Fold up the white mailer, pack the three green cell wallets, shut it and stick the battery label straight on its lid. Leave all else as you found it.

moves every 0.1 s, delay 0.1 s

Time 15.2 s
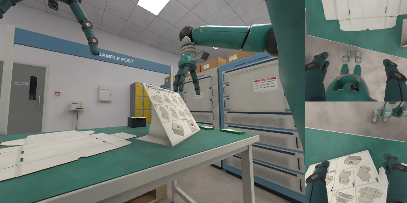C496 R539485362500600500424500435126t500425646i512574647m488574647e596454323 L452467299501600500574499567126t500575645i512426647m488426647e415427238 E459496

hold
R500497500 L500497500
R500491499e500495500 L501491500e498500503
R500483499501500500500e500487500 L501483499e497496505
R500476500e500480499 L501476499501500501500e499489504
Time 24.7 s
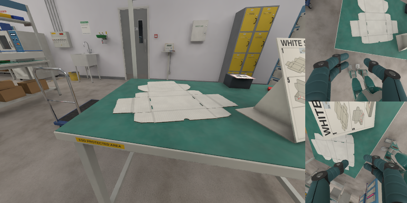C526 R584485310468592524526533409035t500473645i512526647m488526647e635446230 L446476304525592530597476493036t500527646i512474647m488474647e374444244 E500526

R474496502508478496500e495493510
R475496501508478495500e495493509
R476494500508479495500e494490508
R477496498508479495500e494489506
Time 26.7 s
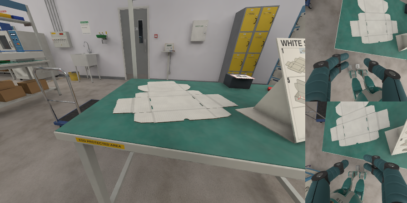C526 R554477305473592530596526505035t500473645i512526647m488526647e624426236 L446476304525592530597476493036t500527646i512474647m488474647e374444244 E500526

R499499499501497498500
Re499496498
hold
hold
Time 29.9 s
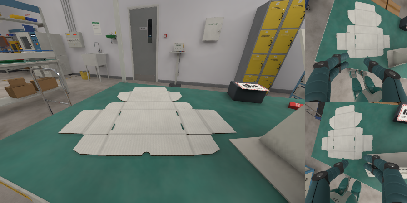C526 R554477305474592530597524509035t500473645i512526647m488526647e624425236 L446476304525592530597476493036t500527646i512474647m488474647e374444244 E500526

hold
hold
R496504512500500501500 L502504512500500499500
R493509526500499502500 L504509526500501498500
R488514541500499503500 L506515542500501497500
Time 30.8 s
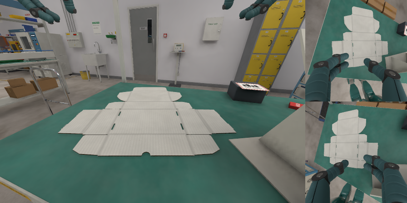C526 R546486331467590528594531511035t500473645i512526647m488526647e610426258 L450485331533590528594469490036t500527646i512474647m488474647e384453263 E500526

R484540557501499505500 L508542556501501496500e526523530
R489552541501500503500 L506553539501501497500
R493558524502500502500 L504559522
R498567510 L501567508
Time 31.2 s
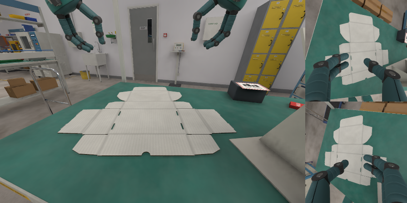C526 R540505352462588528592536513035t500473645i512526647m488526647e600439273 L453505351539588528592463489036t500527646i512474647m488474647e392465272 E500526

R500560504501500501500 L501559502
R501547501 L500546500
R500535499 L500534499
R500518499 L500518499
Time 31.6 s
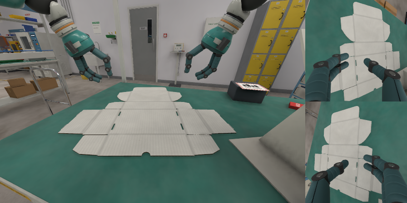C526 R539528354460587528592537513035t500473645i512526647m488526647e599449278 L453528353538588528592463489036t500527646i512474647m488474647e392474272 E500526

hold
hold
hold
R503511504498501499500 L495509505499500499500
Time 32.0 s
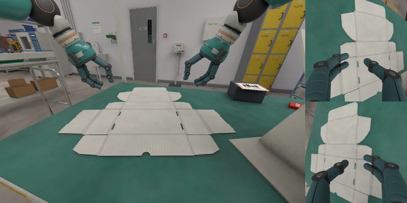C526 R539531353460587528592537513035t500473645i512526647m488526647e599450278 L453531353538588529592463489036t500527646i512474647m488474647e392475272 E500526

R507522509495501498500 L491519510497500499500
R508534512493501497500 L489530514495500499500
R509539513493501496500 L489535515495500498500
R505540509495501497500 L493537510
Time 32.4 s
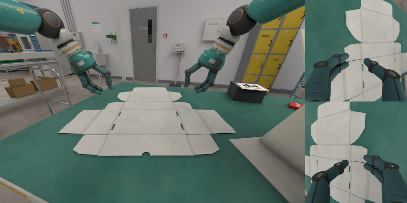C526 R543544358465591521594534508035t500473645i512526647m488526647e593461283 L449543358540588523591461491036t500527646i512474647m488474647e397482275 E500526

R500534505 L498533505499500499500
R498526502 L501525501500500499500
R499518500 L502517500
R499509500 L501508500
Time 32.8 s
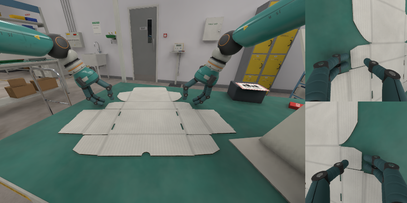C526 R543556359466592519594533508035t500473645i512526647m488526647e589469285 L448554359542588522591459491036t500527646i512474647m488474647e401489276 E500526

hold
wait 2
R500500500 L501501500
R498501500 L503501500m500499500
R496501500 L505501500
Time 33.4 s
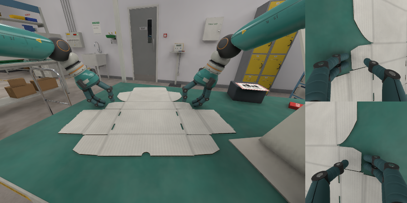C526 R542557359466592520594533508035t500473645i512526647m488526647e589470285 L449555359542588523591459491035t500527646i512474647m488475646e401489276 E500526

R496502501 L505500501m500498500
R496502501 L505500501
R496502500499500500500 L504501500
R495502500 L505501500
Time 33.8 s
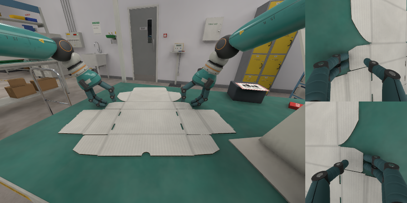C526 R541557359466592520594533507035t500473645i512526647m488525646e587470286 L451555359542588522591459491036t500527646i512474647m488475646e402489277 E500526

R495502500m500501501 L505501500m500498501
R496502499
Rm500502501
L502501501
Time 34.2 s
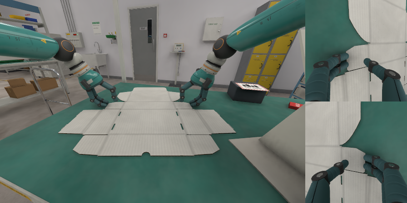C526 R540557359466592519594533507035t500473645i512526647m488525646e587471286 L452555359542588523591459491036t500527646i512474647m488474646e403489277 E500526

R498502500
Rm500501501 Lm500499501
hold
R498502499
R497501499 L502501500
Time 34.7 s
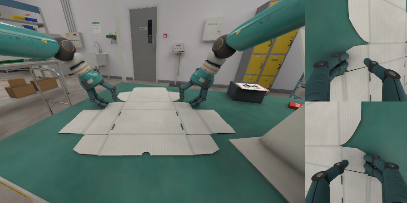C526 R539557359466592519594533507035t500473645i512526647m488526646e586470286 L452554359541588522591460491036t500527646i512474647m488474646e403489277 E500526

R496501499 L503500500
R495502499 L504500500m500500501
L503501500500499500500m500501501
R496502499
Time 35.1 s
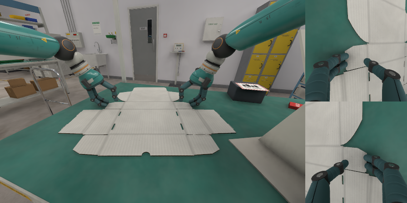C526 R539557359467592519594533507037t500473645i512526647m488529647e586470286 L453554359541588523591460492037t500527646i512474647m488471647e403488277 E500526

Rm500497500 L502502501500500499500m500504500
Rm500496500
Rm500495500 Lm500505500
R497502499500500501500m500494500 L503501500
R496502498 L504501500m500506499
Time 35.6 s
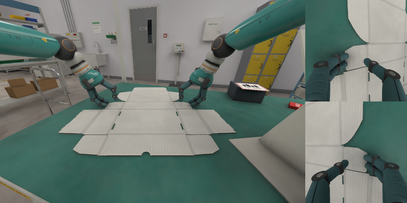C526 R539557359467592519594533507037t500473645i512526647m488529647e586470286 L453554359541588523591460492037t500527646i512474647m488472647e403488278 E500526

R495501498m500493500 L505501500
R494501499m500492499 L505500500m500507499
Rm500491499 L505500500m500508498
Rm500490498 Lm500510498
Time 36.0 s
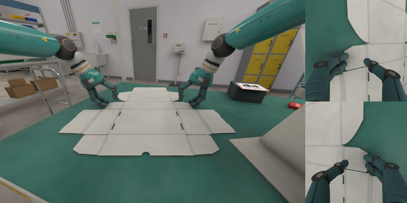C526 R538556359467592520594532507037t500473645i512526647m488530648e586469286 L453554359541588523591460492038t500527646i512474647m488470648e403488278 E500526

R495502499m500489498 L504501500500501499500m500511498
Rm500488498 Lm500512498
Rm500488497 Lm500513497
R495501499m500487497 L504500500500500499500
R495500499m500486497 L504499501m500514497
R495498499m500486497 L505497501m500515497
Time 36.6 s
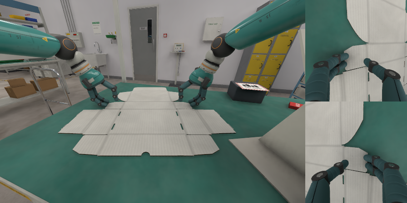C526 R538556359467592519594532507037t500473645i512526647m488529647e586469286 L453554359540589522592461492038t500527646i512474647m488470647e403488278 E500526

R495496499m500485496 L505495500500500499500m500515496
R495493499500500502500m500484496 L505493500500500500500m500516496
R494491499 L506492500m500517496
R493491499m500483496 L507491500m500517496
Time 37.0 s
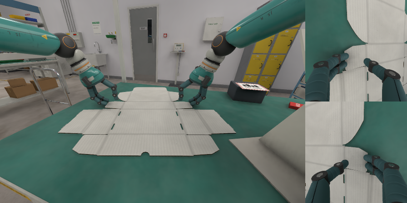C526 R538554359467592520594533507037t500473645i512526647m488529647e587467286 L453552359539589522592462492037t500527646i512474647m488471647e403486278 E500526

R492491499 L507491500500500499500
R492493499m500482495 L507493500m500518495
Rm500481495 L506496500500500499500m500519495
L506499500
